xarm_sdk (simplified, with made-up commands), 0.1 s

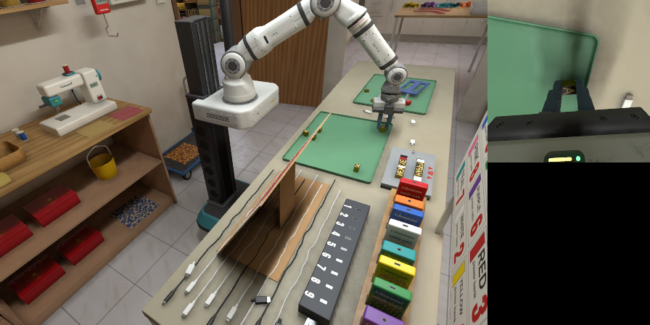R 653 178 32, 1 0 -100, 97 24 0, 21. Base. Camera 737 -964 642, -47 65 -59, 84 53 -9
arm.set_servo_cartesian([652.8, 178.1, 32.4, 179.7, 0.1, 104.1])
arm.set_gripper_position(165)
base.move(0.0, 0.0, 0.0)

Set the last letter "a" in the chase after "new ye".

arm.set_servo_cartesian([661.0, 162.1, 60.6, 179.7, 0.1, 102.9])
arm.set_gripper_position(120)
base.move(0.1, 0.0, 0.0)
